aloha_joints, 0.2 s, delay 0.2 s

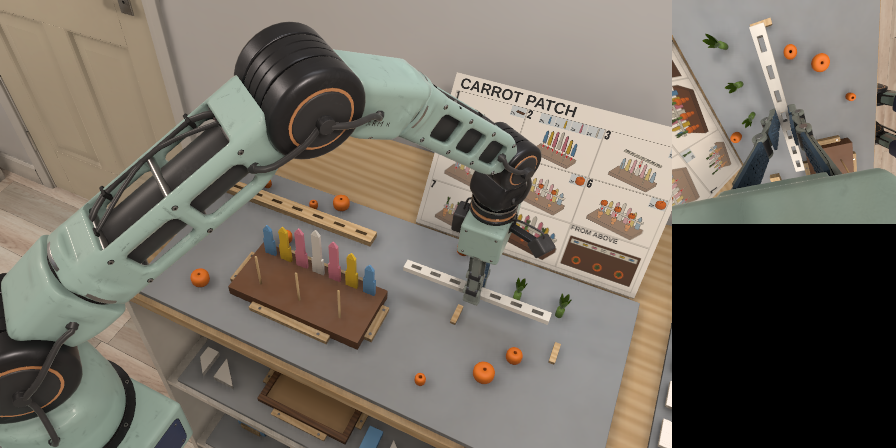R joints 36 54 4 78 -5 48 -120, 526 -328 111, 1 0 -100, -100 1 -1, 17. Torso joints 440. Base. Camera -95 -427 912, 59 33 -73, 47 -88 -3
[0.635, 0.941, 0.078, 1.366, -0.082, 0.833, -2.098, 0.12, 0.440, 0.000, 0.000, 0.000]

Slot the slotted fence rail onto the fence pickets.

[0.516, 0.743, 0.092, 1.617, -0.079, 0.792, -1.957, 0.00, 0.440, 0.000, 0.000, 0.000]
